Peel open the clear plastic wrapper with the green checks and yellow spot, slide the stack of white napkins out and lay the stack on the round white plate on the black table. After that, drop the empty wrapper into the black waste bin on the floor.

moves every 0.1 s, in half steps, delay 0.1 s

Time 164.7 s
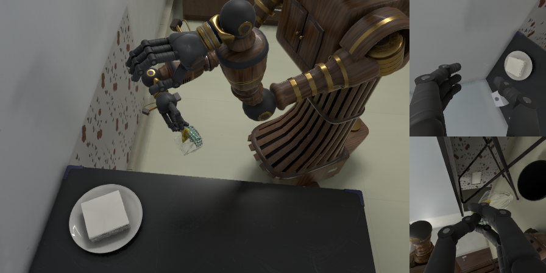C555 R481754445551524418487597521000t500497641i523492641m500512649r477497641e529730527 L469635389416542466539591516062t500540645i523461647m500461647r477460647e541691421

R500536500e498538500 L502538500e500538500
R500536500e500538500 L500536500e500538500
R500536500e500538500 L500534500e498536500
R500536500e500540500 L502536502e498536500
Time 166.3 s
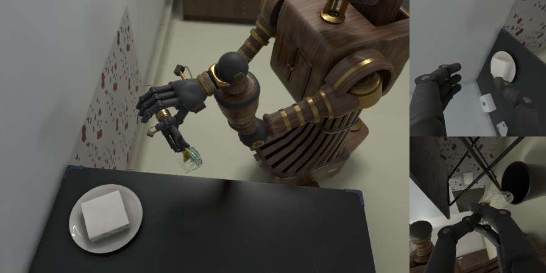C555 R481789445551524418487597521000t500497641i523492641m500512649r477497641e529765527 L469670389416542466539591516062t500540645i523461647m500461647r477460647e541726421

R500536502e500540500 L500536500e498536500
R502540500e500540500 L500538500e500540500
R502538500e500540500 L500538500e500540500
R500538500e500538500 L500540500e500540500
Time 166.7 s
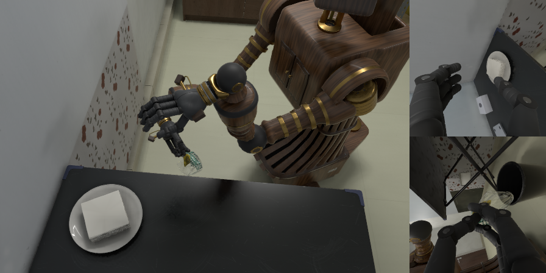C555 R481799445551524418487597521000t500497641i523492641m500512649r477497641e529776527 L469680389416542466539591516062t500540645i523461647m500461647r477460647e541737420

R500540500e498538500 L502540502e500540500
R500540500e498538500 L502540502e500540500
R500538500e500540500 L500538500e500538500
R500536500e500540500 L500536500e498536498
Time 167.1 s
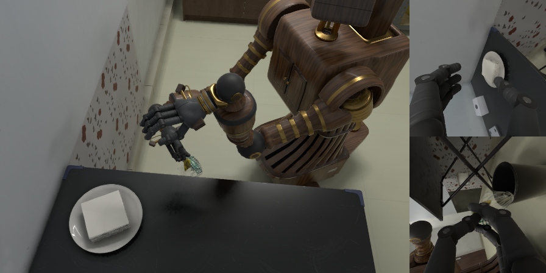C555 R481807445551524418487597521000t500497641i523492641m500512649r477497641e529782527 L469688389416542466539591516062t500540645i523461647m500461647r477460647e541744421

R500536500e500540500 L500536500e498538498
R502540500e500540500 L502540500e500540498
R500538500e500540500 L502538500e500540498
R500538500e500540500 L500538500e500540500
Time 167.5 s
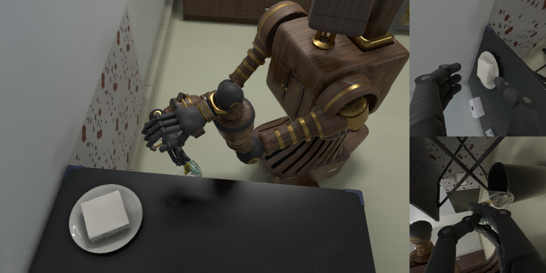C555 R481815445551524418487597521000t500497641i523492641m500512649r477497641e529791527 L469697389416542466539591516062t500540645i523461647m500461647r477460647e541752421

R500538500e500540500 L500538500e500538500
R502538500e500540500 L500536500e500538498
R500532500e500540500 L500532500e498534498
R500526500e500538500 L502526500e496528497
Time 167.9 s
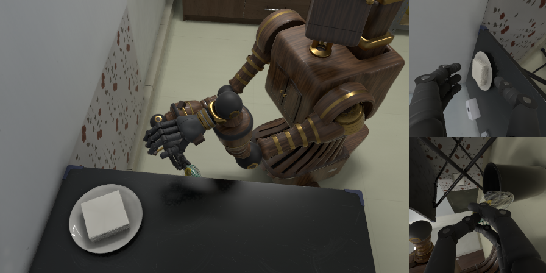C555 R481824445551524418487597521000t500497641i523492641m500512649r477497641e529800527 L469705389416542466539591516062t500540645i523461647m500461647r477460647e541761420

R500520500e500528500 L502520500e498522498
R500514500e500516500 L500512500e500514500
Re500506500 L500506500
hold
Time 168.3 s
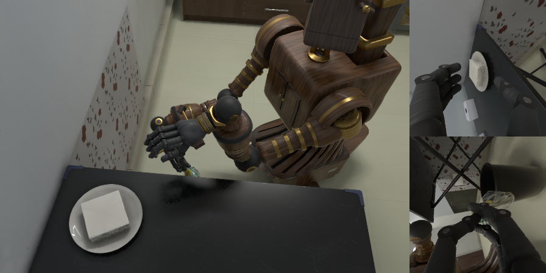C555 R480827445551524417487597521000t500497641i523492641m500512649r477497641e529806527 L469709389416542466539591516062t500540645i523461647m500461647r477460647e541766420

hold
R509500487498498500500
R516500472496498497500
R523498456495496495500
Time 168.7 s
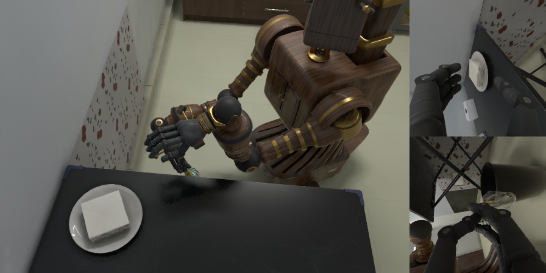C555 R482827443552523418487597519000t500497641i523492641m500512649r477497641e530806526 L469709389416542466539591516062t500540645i523461647m500461647r477460647e541766420

R529498447493496495500
R532496441491496494500
R530496441491496494500
R530496443493496495500
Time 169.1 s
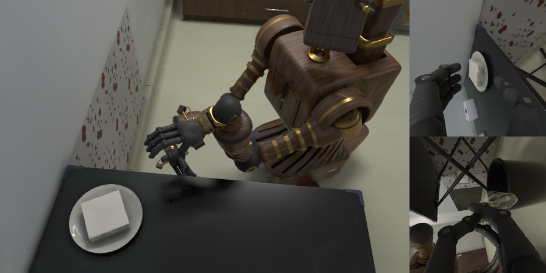C555 R488827432555516418491599513000t500497641i523492641m500512649r477497641e531805519 L469709389416542466539591516062t500540645i523461647m500461647r477460647e541766420

R532496443493496497500
R532496441493496497500
R530496441493496495500
R530498443493496495500
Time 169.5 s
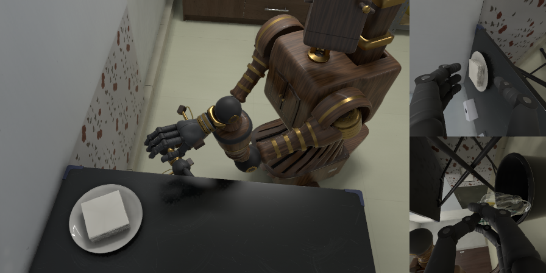C555 R496826417559508420495600507000t500497641i523492641m500512649r477497641e531799509 L469709389416542466539591516062t500540645i523461647m500461647r477460647e541766420

R530496443491496494500
R526496450493496495500
R522498461494498497500
R516498472496498497500
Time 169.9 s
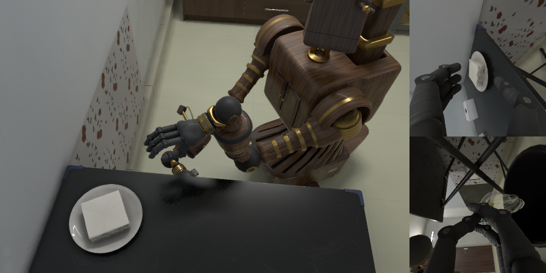C555 R502825406561501421499600501000t500497641i523492641m500512649r477497641e528791502 L469709389416542466539591516062t500540645i523461647m500461647r477460647e541766420

R510500482
R504498491
hold
hold
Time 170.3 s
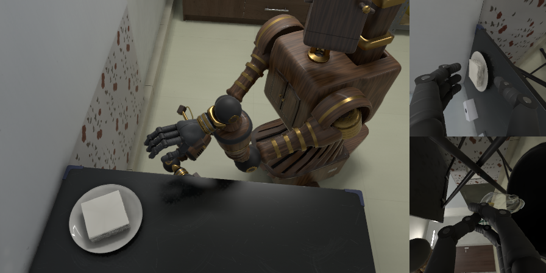C555 R503825404562500421500600500000t500497641i523492641m500512649r477497641e525787500 L469709389416542466539591516062t500540645i523461647m500461647r477460647e541766420

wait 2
R500500500m500480491r500501500
Rt500501498i500510504m500490495r500510503
Rt500480503i500524506m500511498r500521505
Rt500470504i500537505m500523498r500533505
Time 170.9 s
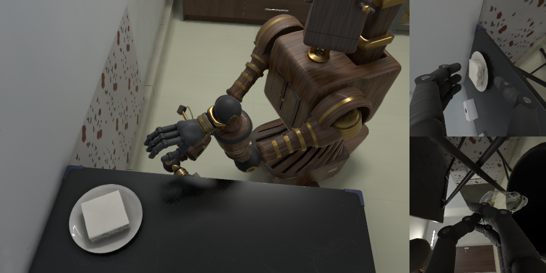C555 R503825404562500421500600500000t500497641i523497643m500512649r477501643e525787500 L469709389416542466539591516062t500540645i523461647m500461647r477460647e541766420

Rt500464503i500537502
Rt500475501m500517499r500518501
Rm500510499r500513500
Rt500494500
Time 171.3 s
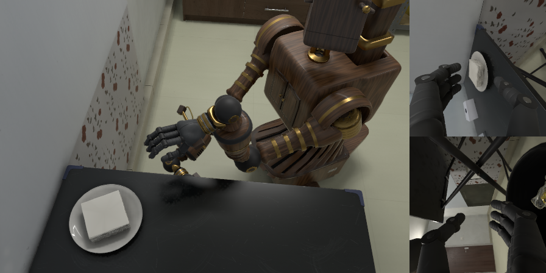C555 R503825404562500421500600500051t500464645i523535647m500534647r477531647e525787500 L469709389416542466539591516062t500540645i523461647m500461647r477460647e541766420

Ri500502500
hold
hold
hold
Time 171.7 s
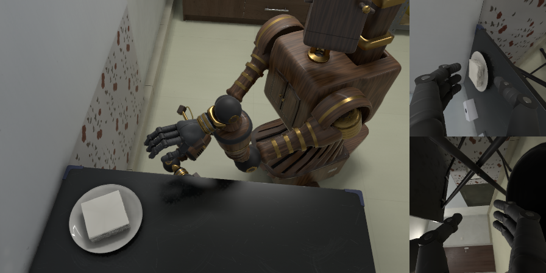C555 R503825404562500421500600500059t500461645i523538646m500538647r477537647e525787500 L469709389416542466539591516062t500540645i523461647m500461647r477460647e541766420

hold
hold
hold
hold
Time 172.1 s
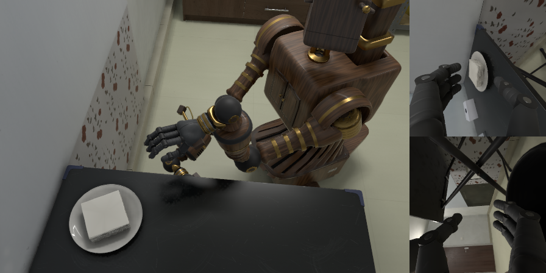C555 R503825404562500421500600500059t500461645i523538646m500538647r477537647e525787500 L469709389416542466539591516062t500540645i523461647m500461647r477460647e541766420

hold
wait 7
R497496507t500492500i500508500m500508500r500509500
R496496509502500502500t500483500i500517500m500516500r500517500
Rt500481500i500518500m500518500r500519500
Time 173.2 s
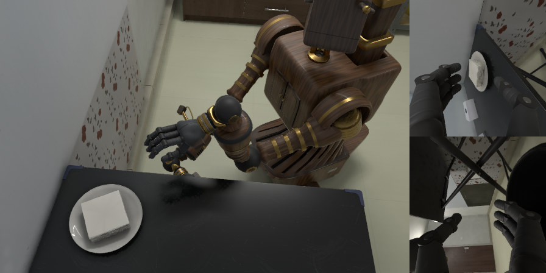C555 R503825405562501421500600501066t500458645i523541647m500542647r477541647e526788500 L469709389416542466539591516062t500540645i523461647m500461647r477460647e541766420

R500498500500500500500i500513500
hold
hold
R502500502
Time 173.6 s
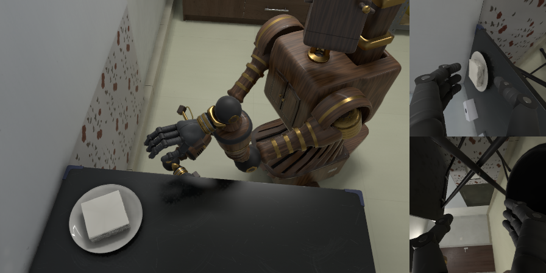C555 R502824405562501421499600501096t500442645i523557647m500557647r477557647e527790501 L469709389416542466539591516062t500540645i523461647m500461647r477460647e541766420

hold
R497500504
R485496513502500502500
R472494529503500505500
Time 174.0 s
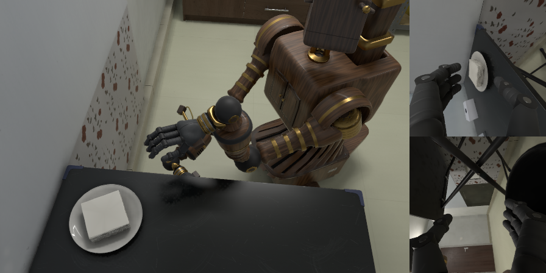C555 R502824406562502421499600501098t500441645i523557647m500557647r477557647e527790501 L469709389416542466539591516062t500540645i523461647m500461647r477460647e541766420

R458494547507500507500
R450490557510500510500
R446484567512500512500
R449480572512498512500
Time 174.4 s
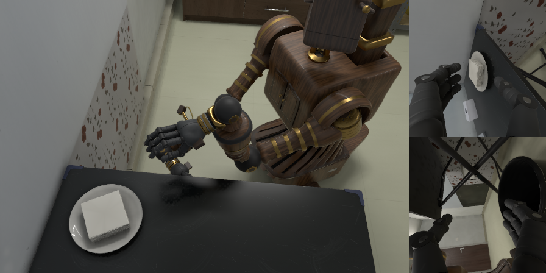C555 R492823416561511422492599507098t500441645i523557647m500557647r477557647e526793507 L469709389416542466539591516062t500540645i523461647m500461647r477460647e541766420

R455478573514498511500
R462476570516498511500
R471474566518496514500
R478470561518496514500
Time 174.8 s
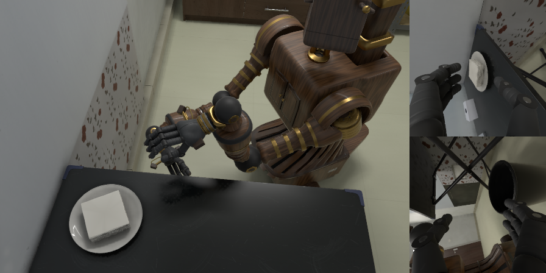C555 R482818434560528425481596520098t500441645i523557647m500557647r477557647e523797516 L469709389416542466539591516062t500540645i523461647m500461647r477460647e541766420

R485468556516498513500
R492468551516498511500
R499468545516498511500
R503470537515500509500
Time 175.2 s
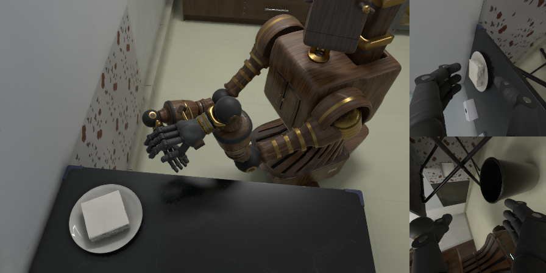C555 R480812444558541430473591531098t500441645i523557647m500557647r477557647e523799520 L469709389416542466539591516062t500540645i523461647m500461647r477460647e541766420

R504474529513500509500
R506480522509500506500
R506486513506498503500
R504490509504498503500
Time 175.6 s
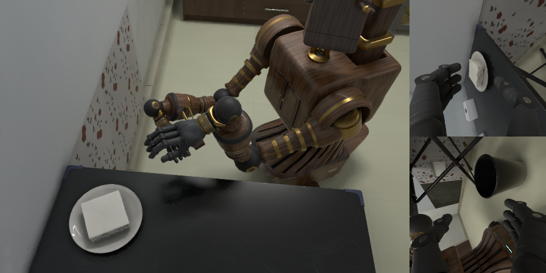C555 R481807450555550433468587538098t500441645i523557647m500557647r477557647e524801522 L469709389416542466539591516062t500540645i523461647m500461647r477460647e541766420

hold
hold
R500500500500500500500
hold
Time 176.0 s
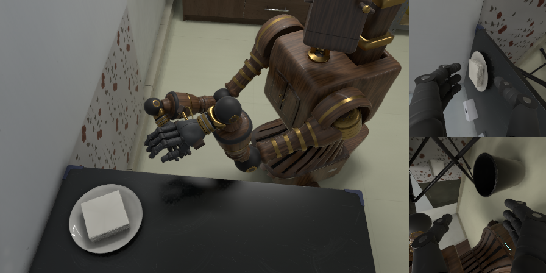C555 R481806451555551434467586539098t500441645i523557647m500557647r477557647e524801522 L469709389416542466539591516062t500540645i523461647m500461647r477460647e541766420

hold
hold
hold
hold
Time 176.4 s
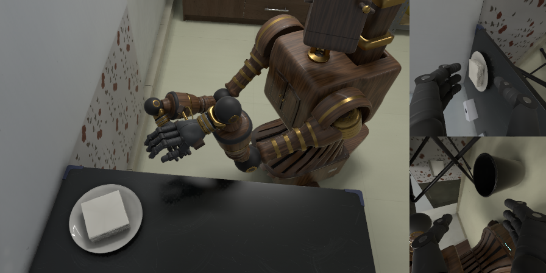C555 R481806451555551434467586539098t500441645i523557647m500557647r477557647e524801522 L469709389416542466539591516062t500540645i523461647m500461647r477460647e541766420

hold
hold
hold
hold
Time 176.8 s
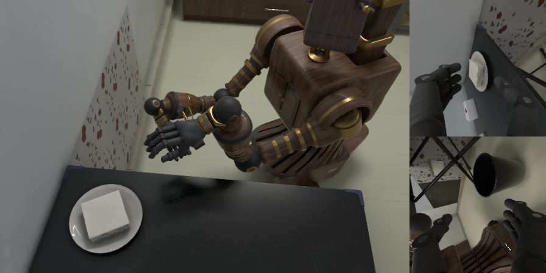C555 R481806451555551434467586539098t500441645i523557647m500557647r477557647e524801522 L469709389416542466539591516062t500540645i523461647m500461647r477460647e541766420

done
